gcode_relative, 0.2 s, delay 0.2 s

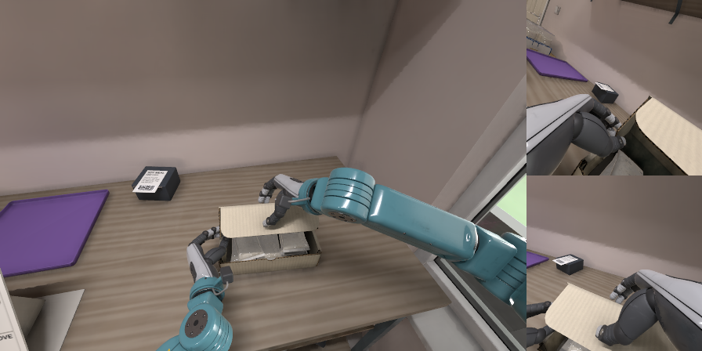R 487 -37 195, 5 50 -86, 100 2 8, 51, tips 15 14 124, 21 79 125, 5 81 126. L 486 74 111, 83 -48 -28, -50 -87 0, 9, tips 15 -37 124, 22 -62 127, 4 -60 126. Base. Head -4 40. Camera 149 -6 584, 76 -6 -64, -7 -100 0

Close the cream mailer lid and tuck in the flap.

T1 G91 G1 X-0.2 Y0.5 Z-0.6 A0.0 B0.0 C0.0 S50.0
T1 M100 (middle) -0.9 -1.0 -1.0
T2 G91 G1 X-18.3 Y7.0 Z1.3 A0.0 B0.0 C0.0 S50.6
T2 M100 (thumb) 0.0 5.9 0.1
T2 M100 (index) 0.1 -1.5 0.0
T2 M100 (middle) 0.0 -5.6 0.2
